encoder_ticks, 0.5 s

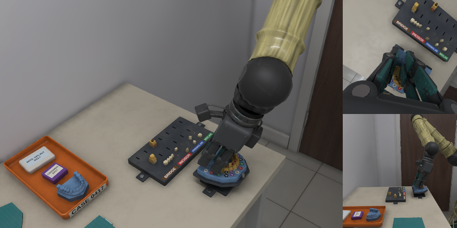R joints 147 32 37 127 -83 -55 97, 646 -166 83, 35 -13 -93, -34 -94 1, 15. Torso joints 443. Base. Camera 687 355 635, 6 -77 -63, -100 -3 -6
3718,2408,2463,3492,1107,1421,3148,15,443,0,0,2048

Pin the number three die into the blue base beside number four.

3717,2406,2462,3492,1104,1424,3152,30,443,0,0,2048
